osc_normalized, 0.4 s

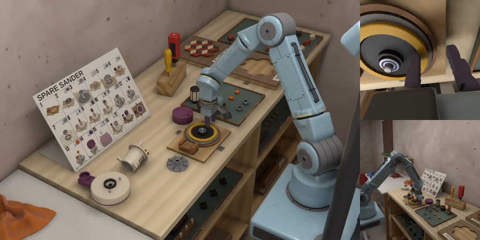R 513 -99 858, 0 0 -100, 0 -100 0, 36. Base. Camera -183 1172 1948, 44 -67 -60, -84 -54 -1

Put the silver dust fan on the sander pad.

[0.001, 0.087, 0.168, 0.000, 0.000, 0.000, -0.01, 0.000, 0.000, 0.000]
